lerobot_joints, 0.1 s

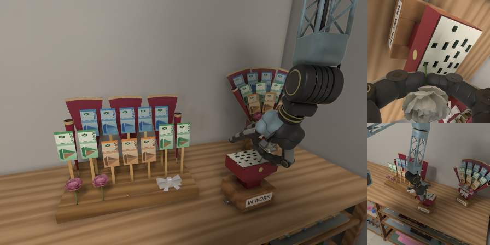R joints 34 63 4 127 -3 -38 -42, 554 -267 191, 45 -18 -87, 88 23 41, 0, tips 0 -14 157, 30 99 175, 0 5 159, -30 99 175. Torso joints 823. Base. Camera 188 232 490, 82 -47 -33, -49 -87 3
{"j1.pos": 34.3, "j2.pos": 62.6, "j3.pos": 3.9, "j4.pos": 127.2, "j5.pos": -3.0, "j6.pos": -38.5, "j7.pos": -41.8, "grip.pos": 0, "thumb_x.pos": 0.0, "thumb_y.pos": -14.5, "thumb_z.pos": 156.8, "index_x.pos": 30.3, "index_y.pos": 99.0, "index_z.pos": 175.1, "middle_x.pos": 0.0, "middle_y.pos": 5.3, "middle_z.pos": 159.0, "ring_x.pos": -30.3, "ring_y.pos": 98.9, "ring_z.pos": 175.1, "t1.pos": 822.6, "forward.pos": 0.0, "left.pos": 0.0, "turn_left.pos": 0.0}

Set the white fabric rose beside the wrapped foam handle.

{"j1.pos": 34.1, "j2.pos": 63.5, "j3.pos": 4.0, "j4.pos": 126.4, "j5.pos": -2.9, "j6.pos": -38.5, "j7.pos": -41.7, "grip.pos": 0, "thumb_x.pos": 0.0, "thumb_y.pos": -6.0, "thumb_z.pos": 151.9, "index_x.pos": 30.3, "index_y.pos": 98.8, "index_z.pos": 175.2, "middle_x.pos": 0.0, "middle_y.pos": -10.5, "middle_z.pos": 149.2, "ring_x.pos": -30.3, "ring_y.pos": 98.8, "ring_z.pos": 175.2, "t1.pos": 822.4, "forward.pos": 0.0, "left.pos": 0.0, "turn_left.pos": 0.0}
